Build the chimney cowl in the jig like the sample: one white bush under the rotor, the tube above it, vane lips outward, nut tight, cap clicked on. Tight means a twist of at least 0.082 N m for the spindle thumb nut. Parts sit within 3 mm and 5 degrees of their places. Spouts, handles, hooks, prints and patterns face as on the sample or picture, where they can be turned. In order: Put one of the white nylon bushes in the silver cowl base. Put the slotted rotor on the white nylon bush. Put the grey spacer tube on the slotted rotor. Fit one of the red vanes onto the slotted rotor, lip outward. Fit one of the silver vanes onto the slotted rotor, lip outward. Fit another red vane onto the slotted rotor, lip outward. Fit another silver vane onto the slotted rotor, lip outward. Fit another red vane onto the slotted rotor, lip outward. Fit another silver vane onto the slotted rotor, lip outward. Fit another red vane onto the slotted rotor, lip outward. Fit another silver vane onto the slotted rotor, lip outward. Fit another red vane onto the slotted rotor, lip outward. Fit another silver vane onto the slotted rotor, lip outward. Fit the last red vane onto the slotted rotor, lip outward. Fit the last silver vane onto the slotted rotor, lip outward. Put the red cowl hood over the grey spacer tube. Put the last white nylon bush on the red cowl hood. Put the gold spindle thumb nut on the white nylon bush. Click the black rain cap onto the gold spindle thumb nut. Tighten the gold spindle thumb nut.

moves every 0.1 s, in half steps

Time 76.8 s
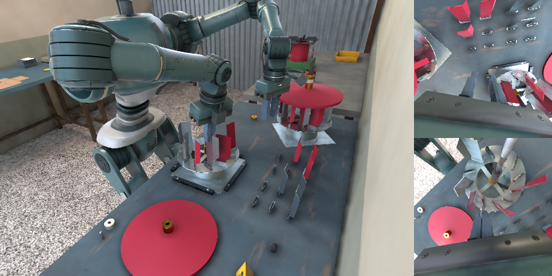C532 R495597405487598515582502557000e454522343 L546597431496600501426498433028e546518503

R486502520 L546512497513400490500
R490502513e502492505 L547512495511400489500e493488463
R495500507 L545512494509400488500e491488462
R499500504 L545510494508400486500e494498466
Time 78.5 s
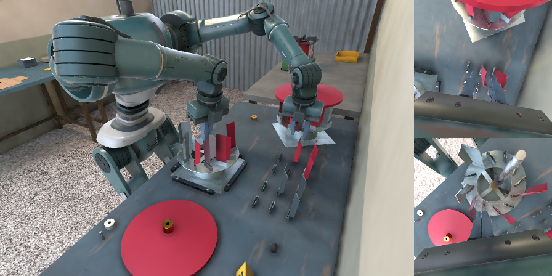C532 R493598407488598516582501558000e455521343 L570614428509598519585502448028e546528484

R503514497500498500500 L498530499
R501514498 L500534500
R500514500 L500530500
R500512500 L500522500
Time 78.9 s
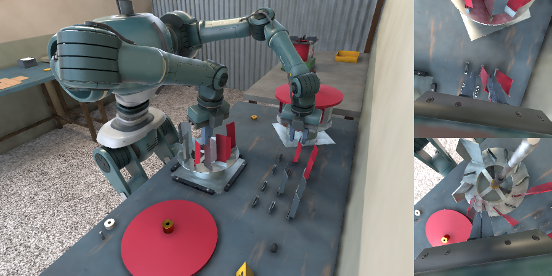C532 R494602407487598516581501558000e456523343 L570620428509598519585503448028e546532483

R500506500 L500512500
hold
hold
L499500502498498499472
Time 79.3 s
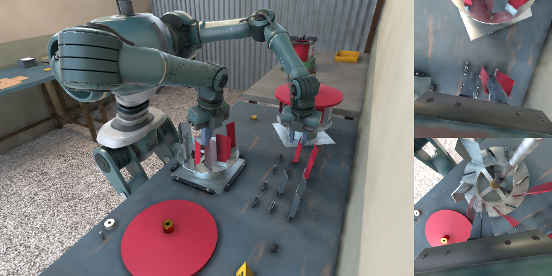C532 R493602407487598516581501558000e456523343 L570621428509598519585502448027e546533482

hold
L500500500500500500500
hold
hold
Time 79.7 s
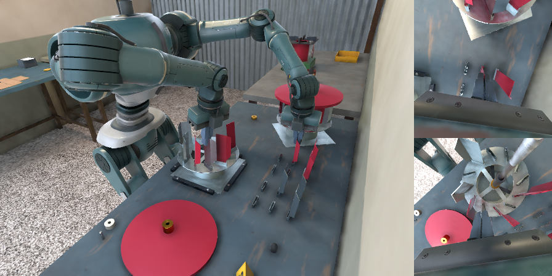C532 R493602407487598516581501558000e456523343 L570621428509598519586502448001e546533483

hold
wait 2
R497506501500506500500 L500488500
R491510501499516502500 L500472500500502500500
R479508505499532504500 L492454503499514504500
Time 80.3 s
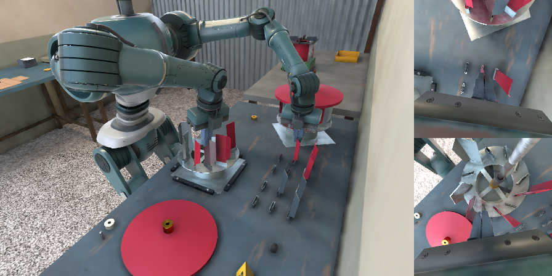C532 R493603407488598516585502553000e455523343 L570618428509598519585502448000e546531483

R467502507499548504500 L480444507499532508500
R464500510500556504500 L464454514497558512500
R467500513500556504500e481484495 L451472522496580516500
R476500512500542504500 L443482525495592517500
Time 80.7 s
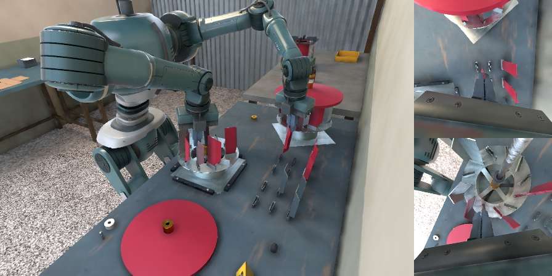C532 R486604409492598520598505517000e451521341 L562609431507599513557507418000e547525493

R486498508499526502513 L443486525494596515500
R492500503 L442484522493598512500e502492555
R497500501500504500500 L443486525493594512500e499490551
L443486525492596510500
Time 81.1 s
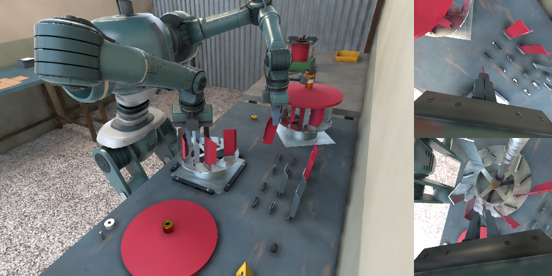C532 R484604410494598521600506505014e450520341 L550605437504600504487504401000e547523505

R500498500 L441486524491596507500
R502486501 L442484522490596505500
R503472499 L444484523489596502500
R504454491 L443484525487596499500e492498548
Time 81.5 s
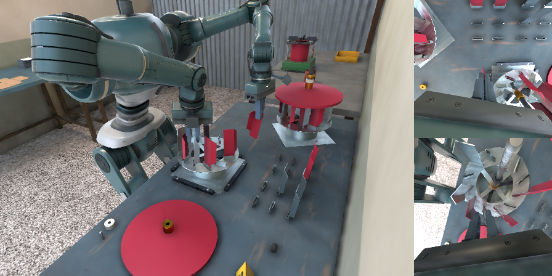C532 R484600410494598521600505505014e449519341 L537602442500600494423496436000e547524517

R504444478 L443486525488594497500
R514456454500502500500 L442486522487596495500
R529480436500506500515 L441486520485596494500
R564502446498516499500 L439488508486590492500e495504519
